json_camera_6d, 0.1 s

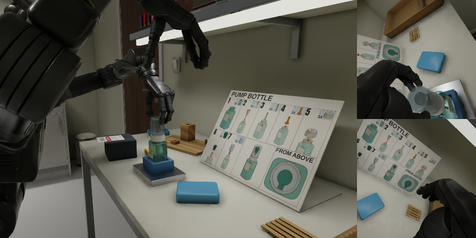R -10 -119 554, 0 98 19, 92 -8 39, 96, tips 15 -12 123, 21 106 124, 4 106 125, -13 107 122, -28 104 102. L -67 0 838, 0 98 19, -71 -14 69, 43, tips 15 -16 124, 24 -74 126, 6 -74 125, -10 -43 56, -22 -42 51. Base. Camera 347, -1 -98 -19
{"right": {"position": [-0.010, -0.119, 0.554], "rotation": [-0.402, -0.172, 0.900, 0.916, -0.080, 0.394], "gripper": 0.096, "thumb": [0.015, -0.012, 0.123], "index": [0.021, 0.106, 0.124], "middle": [0.004, 0.106, 0.125], "ring": [-0.013, 0.107, 0.122], "little": [-0.028, 0.104, 0.102]}, "left": {"position": [-0.067, 0.000, 0.838], "rotation": [-0.709, 0.134, -0.693, -0.706, -0.141, 0.694], "gripper": 0.043, "thumb": [0.015, -0.016, 0.124], "index": [0.024, -0.074, 0.126], "middle": [0.006, -0.074, 0.125], "ring": [-0.010, -0.043, 0.056], "little": [-0.022, -0.042, 0.051]}, "base": [0.000, 0.000, 0.000]}

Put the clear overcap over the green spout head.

{"right": {"position": [-0.010, -0.119, 0.554], "rotation": [-0.402, -0.172, 0.899, 0.916, -0.079, 0.394], "gripper": 0.096, "thumb": [0.015, -0.012, 0.123], "index": [0.021, 0.106, 0.124], "middle": [0.004, 0.106, 0.125], "ring": [-0.013, 0.107, 0.122], "little": [-0.028, 0.104, 0.102]}, "left": {"position": [-0.067, 0.000, 0.838], "rotation": [-0.709, 0.134, -0.693, -0.706, -0.141, 0.694], "gripper": 0.053, "thumb": [0.015, -0.012, 0.124], "index": [0.024, -0.081, 0.126], "middle": [0.006, -0.080, 0.125], "ring": [-0.010, -0.042, 0.057], "little": [-0.022, -0.041, 0.052]}, "base": [0.000, 0.000, 0.000]}
